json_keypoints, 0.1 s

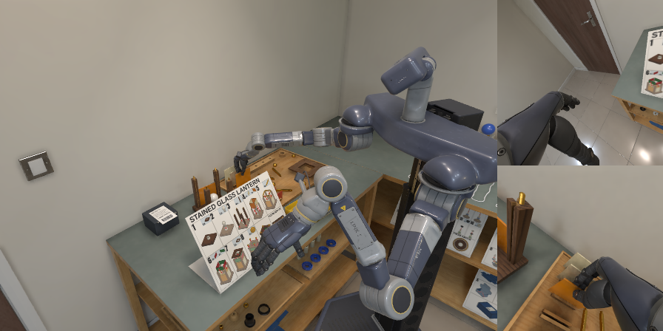R 433 -642 106, 0 0 -100, 50 -86 0, 0, tips 15 41 125, 24 54 126, 7 55 125, -10 41 57, -22 42 51. L 535 209 362, 0 0 -100, -100 0 0, 96, tips 15 12 123, 21 -106 124, 4 -106 125, -13 -107 122, -28 -104 102. Base. Camera 733 759 963, -20 -84 -49, -96 26 -4
{"right": {"points": [433.3, -642.2, 225.9, 428.2, -633.8, 105.9, 438.3, -651.1, 105.9], "thumb": [15.0, 40.9, 124.6], "index": [24.1, 54.1, 125.9], "middle": [6.6, 54.7, 125.1], "ring": [-10.3, 41.3, 56.6], "little": [-21.6, 41.5, 51.5]}, "left": {"points": [535.2, 208.8, 482.2, 476.9, 209.0, 362.3, 592.9, 209.0, 362.1], "thumb": [15.0, 12.0, 123.1], "index": [21.1, -105.7, 124.2], "middle": [4.0, -106.2, 125.3], "ring": [-12.5, -106.9, 121.6], "little": [-28.1, -104.4, 102.2]}, "base": [0.0, 0.0, 0.000]}

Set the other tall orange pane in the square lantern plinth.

{"right": {"points": [435.7, -638.7, 254.7, 430.5, -630.2, 134.7, 440.5, -647.5, 134.7], "thumb": [16.7, 53.4, 120.2], "index": [22.3, 46.8, 123.2], "middle": [6.1, 49.6, 122.7], "ring": [-10.1, 43.2, 55.7], "little": [-21.2, 41.5, 51.3]}, "left": {"points": [535.1, 209.0, 482.2, 476.9, 209.2, 362.3, 592.9, 209.2, 362.1]}, "base": [0.1, -0.1, -0.001]}
